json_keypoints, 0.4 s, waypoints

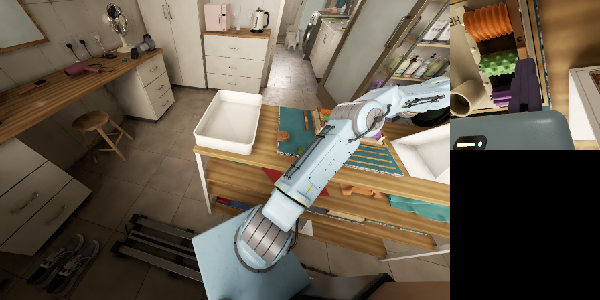R 202 -714 84, 35 -31 -88, -65 -76 0, 0. Base. Camera 11 151 493, 60 -28 -75, -43 -91 0
{"arm": {"points": [159.5, -676.7, 189.6, 208.2, -706.0, 83.5, 195.2, -721.2, 83.6]}, "base": [0.0, 0.0, 0.000]}

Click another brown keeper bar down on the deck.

{"arm": {"points": [159.3, -676.7, 182.6, 208.1, -706.0, 76.5, 195.1, -721.2, 76.6]}}
